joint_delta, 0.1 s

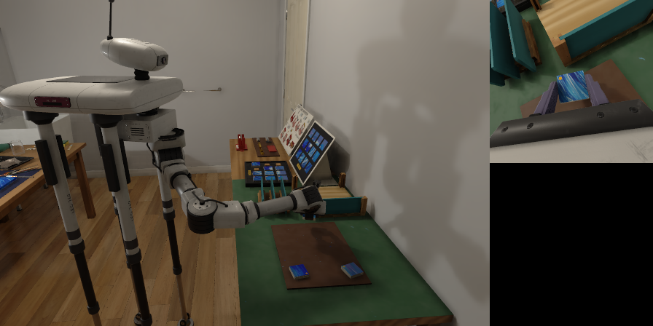R joints 55 80 -89 90 -61 67 -63, 789 65 77, 0 71 -70, 100 0 0, 49. Torso joints 669. Base. Camera 781 -1004 725, -21 90 -38, 97 22 -2

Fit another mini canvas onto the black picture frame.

R495537528547517501557490 B500500500
